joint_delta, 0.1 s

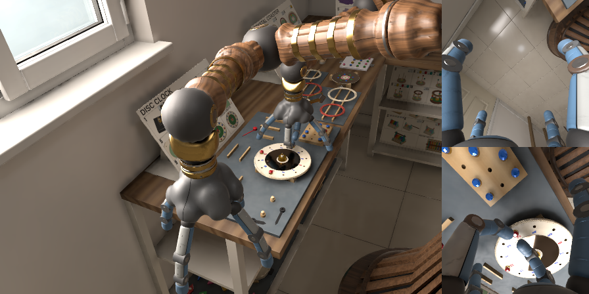R joints 44 62 -111 113 56 -83 -19, 525 -100 55, 0 0 -100, -8 100 0, 15, tips 0 -18 162, 125 0 172, 0 17 162, -126 0 172. L joints -18 74 88 124 -77 -101 -14, 446 550 291, 0 0 -100, 0 -100 0, 195, tips 0 110 179, 110 0 179, 0 -110 179, -110 0 179. Torso joints 434. Camera 141 940 867, 45 -67 -59, -87 -48 -11

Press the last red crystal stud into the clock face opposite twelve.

R542491496528489483565502t500499500i515500490m500501500r484500489 L500500500500500500500500
